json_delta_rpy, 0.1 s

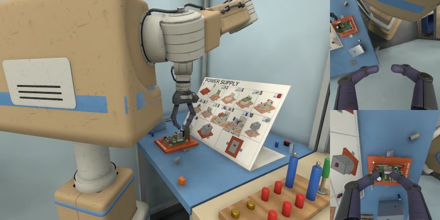R 279 -224 95, 0 1 -100, -71 70 0, 23, tips 0 -21 145, 0 19 147. L 264 139 379, 0 0 -100, -51 86 0, 25, tips 0 21 130, 0 -20 130. Base. Camera -386 -371 350, 91 31 -27, 31 -95 -3

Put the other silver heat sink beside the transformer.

{"right": {"position": {"x": 0.9, "y": -5.1, "z": -0.3}, "grip": 0.23, "index": {"index_x": 0.0, "index_y": -1.2, "index_z": 0.0}}, "left": {"position": {"x": 0.0, "y": -0.6, "z": 0.1}, "grip": 0.19}}
